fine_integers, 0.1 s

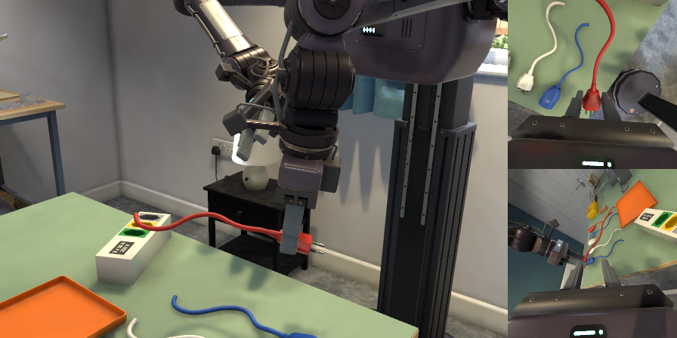R 535 27 175, 75 57 -32, 20 -66 -72, 35. L 621 193 107, 0 -15 -99, -80 -60 10, 34. Camera 1067 593 405, -65 -69 -33, -73 69 1
53514,2725,17520,-20425,2185,-10706,3501,62132,19257,10739,26860,-13354,966,3412

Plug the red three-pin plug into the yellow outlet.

53521,2730,17518,-20421,2186,-10712,3501,62410,17907,11237,26745,-11285,1412,0
